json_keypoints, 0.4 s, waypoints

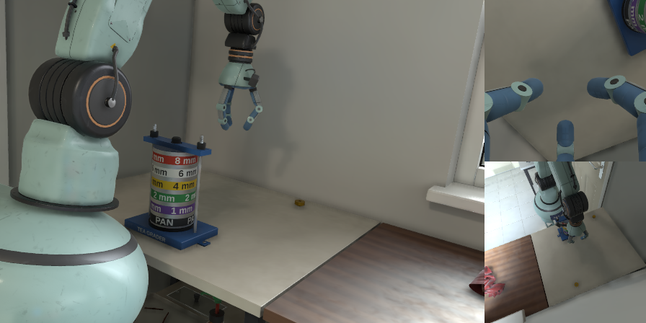R 433 -26 989, 0 1 -100, -38 93 1, 47, tips 0 -32 146, 28 16 146, -27 16 146. Base. Camera -576 -576 1168, 87 44 -23, 47 -88 10
{"arm": {"points": [433.8, -26.5, 1108.7, 446.2, -56.8, 988.4, 420.7, 5.5, 988.9], "thumb": [0.0, -31.8, 146.3], "index": [27.7, 15.7, 146.3], "middle": [-26.9, 15.7, 146.1]}, "base": [0.0, 0.0, 0.000]}

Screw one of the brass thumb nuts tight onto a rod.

{"arm": {"points": [552.3, -94.3, 1043.2, 572.9, -122.0, 923.4, 533.4, -67.5, 923.0], "thumb": [0.0, -32.2, 146.1], "index": [27.8, 15.8, 146.2], "middle": [-27.0, 15.9, 146.1]}, "base": [-0.1, 0.0, 0.000]}
